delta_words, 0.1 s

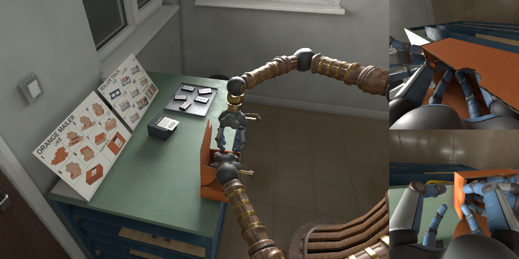R 149 881 864, -6 95 -29, -83 -21 -52, 60, tips 0 -39 179, 42 1 178, 1 40 178, -40 0 179. L 120 936 802, 6 65 76, 55 61 -57, 13, tips 0 16 178, 17 0 179, 0 -17 179, -17 0 179. Base. Camera 1783, -1 67 74, 100 2 0

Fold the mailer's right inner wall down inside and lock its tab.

R down 17 tipaway 2 close 1t500500500i495499502m498500502r500500500 L right 2 down 6 away 1 tipaway 0 open 18t500518507i500499500m500500500r499501501 B500500500
